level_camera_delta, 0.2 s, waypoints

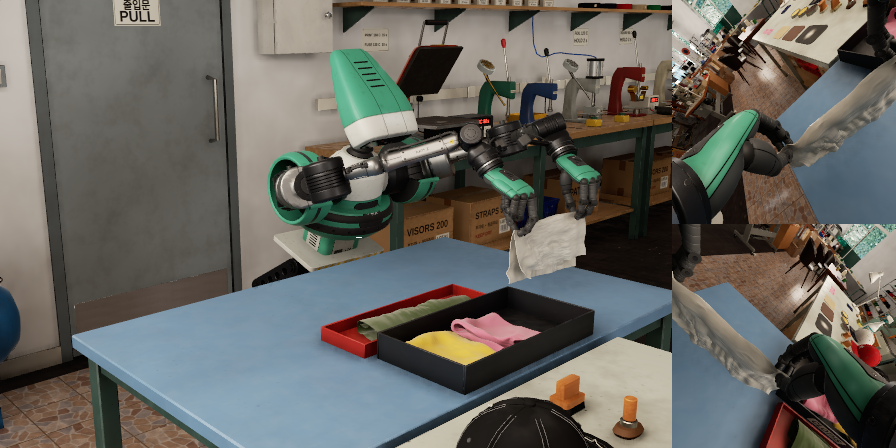R 384 403 1605, 3 100 -4, 77 -5 -64, 0, tips 16 42 122, 24 57 124, 6 57 124, -10 43 56, -22 42 51. L 553 401 1750, 2 100 -5, -52 5 85, 0, tips 16 -42 122, 23 -57 125, 6 -56 124, -10 -43 56, -22 -42 51. Base. Camera 555, 0 23 97, 100 1 0

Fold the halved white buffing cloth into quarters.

R508501486498500499499t501508497i499494498m500497499r500500500l501499501 L509500486498500499500t500491497i499506498m500504498r500500500l500500500 B500500500
